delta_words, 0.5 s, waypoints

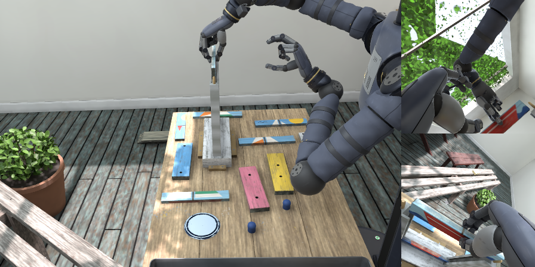R 19 434 1164, -2 100 0, -100 -2 5, 7, tips 15 36 124, 24 57 126, 6 58 125, -10 42 56, -22 42 51. L 200 419 1130, -96 0 29, -7 97 -23, 61, tips 15 -8 124, 24 -84 125, 7 -84 126, -10 -41 66, -22 -39 60. Base. Camera 779, -3 53 85, 100 5 0

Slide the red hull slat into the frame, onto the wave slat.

R down 181 tipaway 0 close 7t504521492i498490496m500490495r500501499l501499501 L right 0 close 1t500500500i500500500m500500500r500500500l500500500 B500500500
